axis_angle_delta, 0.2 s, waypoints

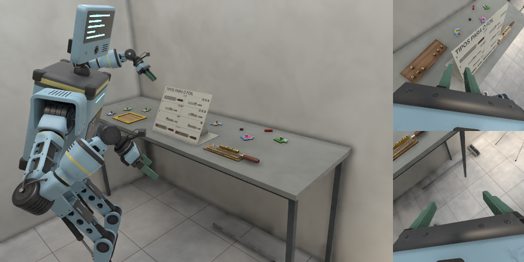R 399 -390 172, 58 16 -79, 27 -96 0, 110. L 358 570 322, 64 -19 -75, -28 -96 1, 27. Base. Camera 542 -1404 701, 3 93 -36, 100 -6 -6

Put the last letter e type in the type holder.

right position: 0.0 0.0 0.0
left position: 1.2 3.9 -4.0; rotation: 0.33 0.36 -0.87 1.5
base: 0.0 0.0 0.0
